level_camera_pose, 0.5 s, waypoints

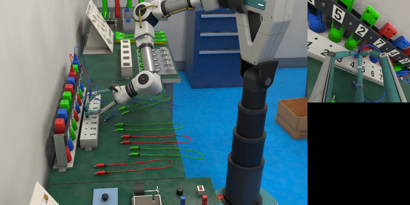R -282 793 1467, -87 48 2, -2 -8 100, 5, tips 0 -12 198, 6 5 197, -2 7 197. Base. Camera 863, 0 45 89, 100 0 0
R429698617413548502498492600005t500500500i500500500m500500500 B500500500

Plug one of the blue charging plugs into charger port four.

R431699617415553502497491600023t500523491i475486487m522482487
